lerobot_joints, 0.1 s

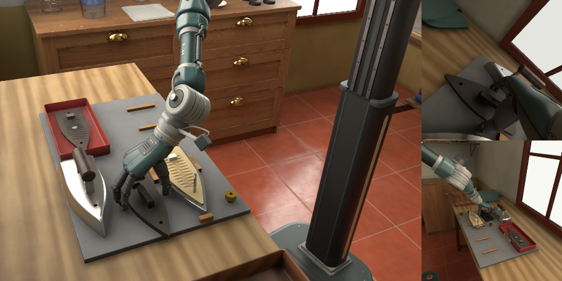R joints 52 17 -97 61 16 -47 90, 604 -37 27, 3 0 -100, 99 -11 3, 82, tips 15 -2 125, 24 95 126, 7 95 125, -10 40 66, -22 39 59. Torso joints 902. Base. Camera 946 622 669, -51 -66 -55, -81 59 5
{"j1.pos": 52.0, "j2.pos": 17.1, "j3.pos": -97.2, "j4.pos": 61.2, "j5.pos": 15.9, "j6.pos": -47.4, "j7.pos": 90.3, "grip.pos": 86, "thumb_x.pos": 15.1, "thumb_y.pos": -2.0, "thumb_z.pos": 124.5, "index_x.pos": 24.0, "index_y.pos": 95.3, "index_z.pos": 125.5, "middle_x.pos": 6.7, "middle_y.pos": 95.4, "middle_z.pos": 125.2, "ring_x.pos": -10.0, "ring_y.pos": 40.4, "ring_z.pos": 65.9, "little_x.pos": -21.6, "little_y.pos": 39.4, "little_z.pos": 59.5, "t1.pos": 901.6, "forward.pos": 0.0, "left.pos": 0.0, "turn_left.pos": 0.0}

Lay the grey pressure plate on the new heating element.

{"j1.pos": 51.8, "j2.pos": 16.9, "j3.pos": -97.1, "j4.pos": 60.6, "j5.pos": 15.7, "j6.pos": -47.1, "j7.pos": 90.3, "grip.pos": 86, "thumb_x.pos": 15.3, "thumb_y.pos": -2.1, "thumb_z.pos": 124.5, "index_x.pos": 24.0, "index_y.pos": 95.4, "index_z.pos": 125.5, "middle_x.pos": 6.7, "middle_y.pos": 95.6, "middle_z.pos": 125.2, "ring_x.pos": -10.0, "ring_y.pos": 40.4, "ring_z.pos": 66.1, "little_x.pos": -21.5, "little_y.pos": 39.4, "little_z.pos": 59.4, "t1.pos": 901.5, "forward.pos": 0.0, "left.pos": 0.0, "turn_left.pos": 0.0}
